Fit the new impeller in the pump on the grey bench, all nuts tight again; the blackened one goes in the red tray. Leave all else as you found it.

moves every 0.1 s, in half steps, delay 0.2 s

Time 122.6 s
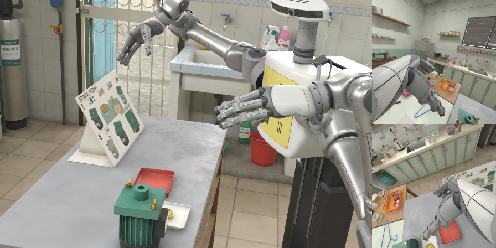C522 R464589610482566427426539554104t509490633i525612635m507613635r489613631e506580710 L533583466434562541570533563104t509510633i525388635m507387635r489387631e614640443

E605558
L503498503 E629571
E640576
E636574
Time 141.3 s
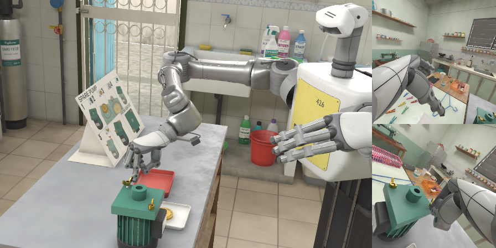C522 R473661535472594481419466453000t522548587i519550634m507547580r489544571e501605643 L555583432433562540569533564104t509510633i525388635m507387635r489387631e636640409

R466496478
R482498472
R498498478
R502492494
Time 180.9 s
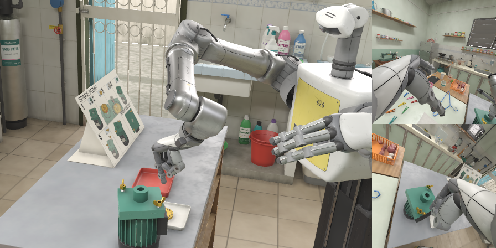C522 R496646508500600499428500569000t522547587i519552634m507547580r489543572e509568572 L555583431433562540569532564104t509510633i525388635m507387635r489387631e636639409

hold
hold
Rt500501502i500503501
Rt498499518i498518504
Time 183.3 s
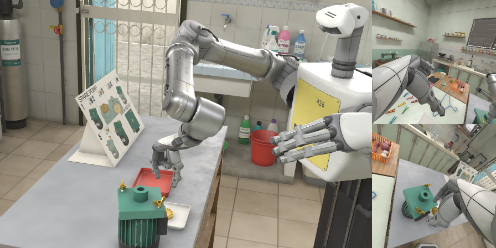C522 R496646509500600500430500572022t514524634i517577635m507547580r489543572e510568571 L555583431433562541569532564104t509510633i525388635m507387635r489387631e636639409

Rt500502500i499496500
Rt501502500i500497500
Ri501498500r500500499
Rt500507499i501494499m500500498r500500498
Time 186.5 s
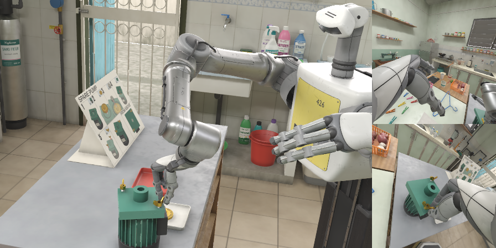C522 R496660508500600500432500574000t517540634i518560637m507547580r489543571e508577568 L555583431433562541569532564104t509510633i525388635m507387635r489387631e636639409

R500498504500476500500t500502499i501493498
R498498506498464502500t501507498i502487497m500500498r500500498
R498498506498460500500t501512495i503483494m500500496r500500497
R496498506500460500500t502515495i503483494r500500497
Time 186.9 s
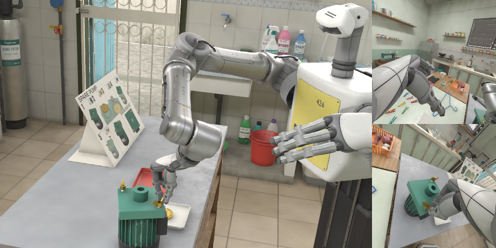C522 R495660508500600501425500566000t517542635i518559636m507547580r489543571e508575571 L555583431433562541569532564104t509510633i525388635m507387635r489387631e636639409

R496498506500460500500t501516494i502485494m500500497r500500497
R498494504500464500500t501515494i502485494m500500497r500500497
R498492504500468500500t502515495m500500497r500500497
R500490504498478500500t502515495m500500497r500500497
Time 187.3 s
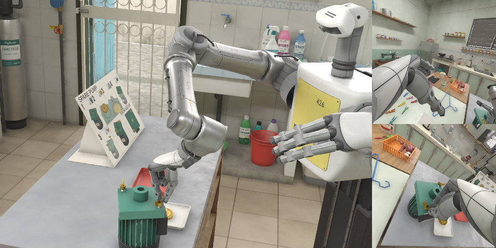C522 R494660509500600500409500541000t517541634i518556636m507547575r489543567e506572576 L555583431433562541569532564104t509510633i525388635m507387635r489387631e636639409

R500490504498490500500t502515495m500500497r500501497
Rt502515494m500500497r500501497
Rt502516494m500500497
Rt502516494m500501497r500501498
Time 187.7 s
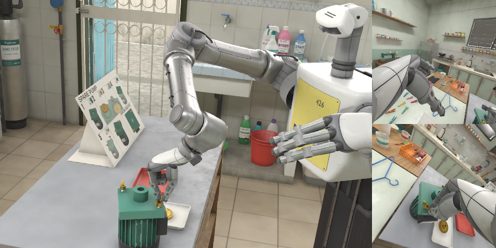C522 R494660509500600500404500529000t517541635i518556636m507547571r489544563e506571579 L554583431433562541569532564104t509510633i525388635m507387635r489387631e636639409

R502492502500498500500t501508498i501493498m500500499r500501500
R502496502500496500500t500499500i500499500m500500502r500500501
R502498502500496500500i500500499
R502498504t500499500i500500499
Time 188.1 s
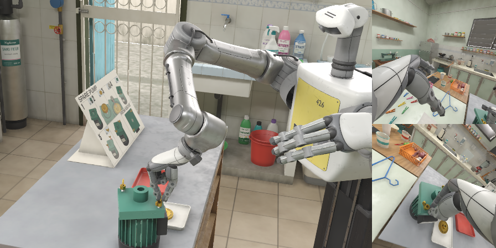C522 R494660509500600500404500528000t517541635i518557636m507547569r489545561e506571579 L555583431433562541569532564104t509510633i525388635m507387635r489387631e636639409

R502490502i500501500
R504474502t500499500i500502500
R506466502496488504500t499496499i499507499
R510468500490470510500t499493499i498514498m500499505r500499504
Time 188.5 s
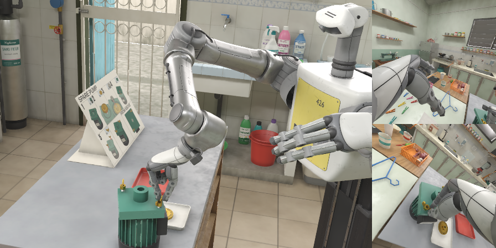C522 R494658509500600501404500527000t517539635i518557636m507547571r489545562e506569579 L554583431433562541569532564104t509510633i525388635m507387635r489387631e636639409

R510474498488456516500t499491500i499514499m500500506r500499506
R510480498486448520500t499491500i499512500m500500505r500499506
R510488498488444522500t499495500m500499503r500500505
R512490498488444522500t500498500m500500502
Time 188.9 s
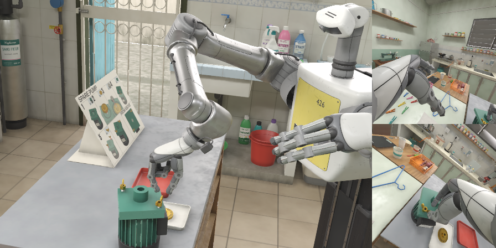C522 R495652508493599493400493503012t515531634i517570635m507547576r490544567e506563587 L555583431433562541569532564104t509510633i525388635m507387635r489387631e636639409

R514488496490446526500m500500502
R514486496492446528500m500501502
R512488496494458522500
R508494500496478510500m500500501
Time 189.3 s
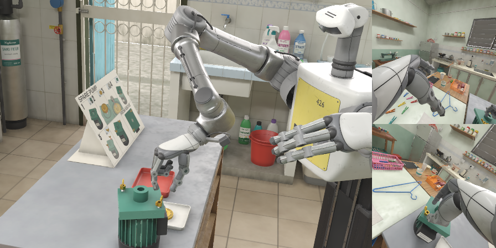C522 R497650506480596480410474465017t515527634i516574635m507547579r490544571e505560595 L555583431433562541569532564104t509510633i525388635m507387635r489387631e636639409

hold
hold
hold
Rt500503500i500503501m500500501
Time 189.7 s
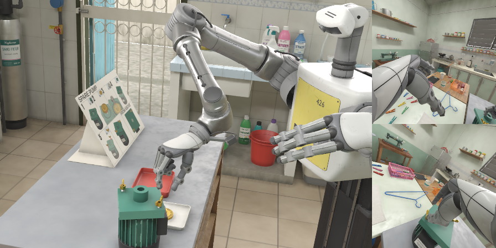C522 R498649505477594475418468453017t515527634i516574635m507547580r490544571e505560597 L555583431433562541569532564104t509510633i525388635m507387635r489387631e636639409

Rt503516499i499526500m499501516r500499507
Rt508543491i504553491m497533550r498509536
Rt513563476i509565475m495589546r494553557
Rt513559467i511547474m499607511r492601532
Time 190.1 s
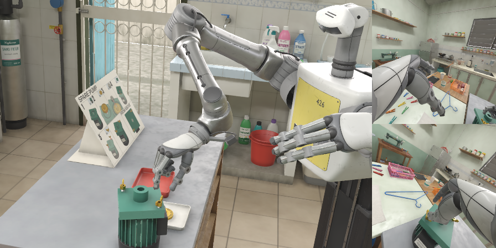C522 R498649505477594475418468453015t518547633i516604635m506551606r489542586e505560597 L555583431433562541569532564104t509510633i525388635m507387635r489387631e636639409

Rt508533477i508524481m501575482r494599492
Rt502510492i504510491m502529482
Rt500499501i500500501m501506495
Rt499493503i494476520m500476514r500494505
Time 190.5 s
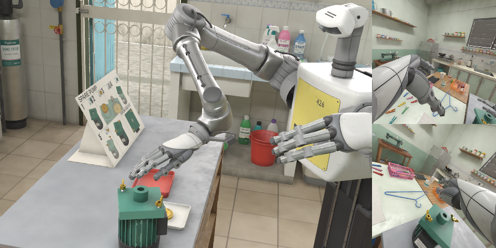C522 R498649505477594475418468453038t530601605i528653607m504659617r481652610e505560597 L555583431433562541569532564104t509510633i525388635m507387635r489387631e636639409

Rt497480498i490441531m499425516r503447524
Rt495461488i492415522m501397479r506402502
Rt495457483i497432507m503423450r507407458
Rt497471484i501462498m502469454r506450447
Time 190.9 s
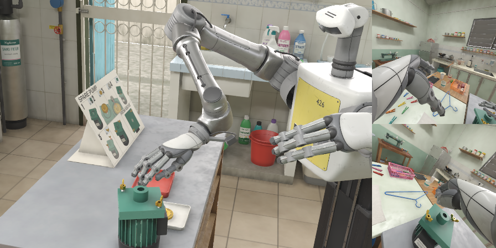C522 R498649505477594475418468453000t526580604i517595638m504578628r484593629e505560597 L555583431433562541569532564104t509510633i525388635m507387635r489387631e636639409

Rm501495480
Rt500496495i500497499m500499494
Rt500497498i500494498m500500497r500500494
R500512502t500497499
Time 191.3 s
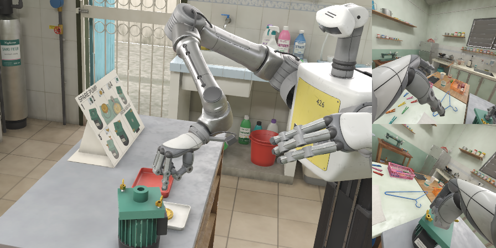C522 R498649505477594475418468453000t523551588i518557636m506547582r490543577e505560597 L555583431433562541569532564104t509510633i525388635m507387635r489387631e636639409

R498538500i501495499
R498554498i500497499
R498552500i500499500
R502534506
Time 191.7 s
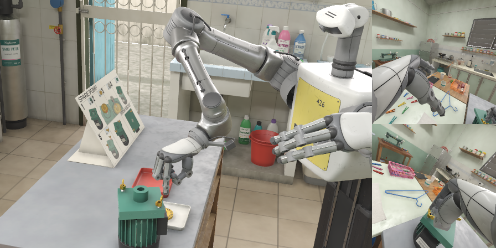C522 R497656505477594475418468453000t523548587i519552634m506547580r490543572e503566595 L555583431433562540569532564104t509510633i525388635m507387635r489387631e636639409

R506514516
R504502524e500498508
R498498528
R488498528
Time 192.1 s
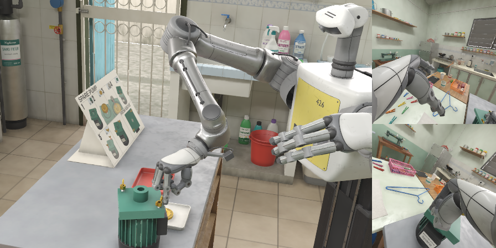C522 R497661506477594475418468453000t522548587i519552635m506547580r490543572e502569595 L555583431433562541569532564104t509510633i525388635m507387635r489387631e636639409

R472498528
R462498518
R458498498
R468498476i499504501
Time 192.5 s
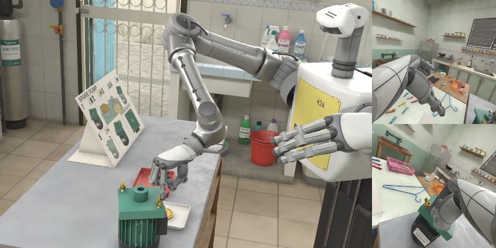C522 R493661512477594475418468453000t522548587i519549634m506547580r490543572e501568601 L555583431433562541569533564104t509510633i525388635m507387635r489387631e636639409

R482498460
R504498458
R524498464i499505502
R540498478i499505502
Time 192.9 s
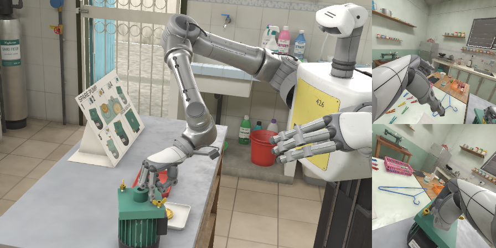C522 R488661505477594476418468453000t522548587i519552634m506547580r490543572e502569596 L554583431433562540569532564104t509510633i525388635m507387635r489387631e636639409

R546496498
R542498520i500498499
R530498538i501495499
R510500546i501497499e498492526
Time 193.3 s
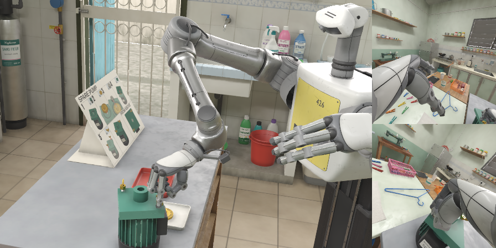C522 R496660503477594475418468453000t522548587i518555636m506547580r490543572e502569593 L555583431433562541569532564104t509510633i525388635m507387635r489387631e636639409

R488500544i500499500
R472498534
R460498518
R460498498
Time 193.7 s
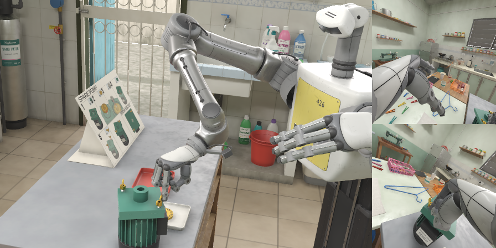C522 R495661511477594475418467453000t522548587i519552635m506547580r490543572e502568600 L555583432433562541569533564104t509510633i525388635m507387635r489387631e636639409

R468498478
R484498468
R500498472
R506494486
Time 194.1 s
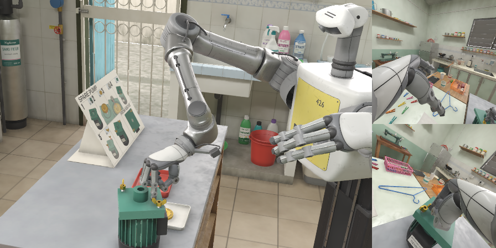C522 R488661507477594475418468453000t522548587i519551634m506547580r490543572e502568599 L555583431433562540569532564104t509510633i525388635m507387635r489387631e636639409

R502488500
R498478508498504500500
R500466506498512496500
R504460504500528488500
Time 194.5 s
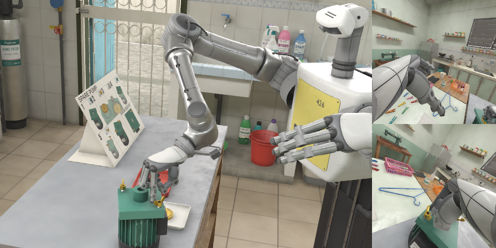C522 R488659506477594475417468454000t522548587i519551634m506547580r490543572e502567598 L555583431433562541569532564104t509510633i525388635m507387635r489387631e636639409

R508466502500546480500
R510476502500560476500e514488452
R512482502502566476500
R512484504504566478500
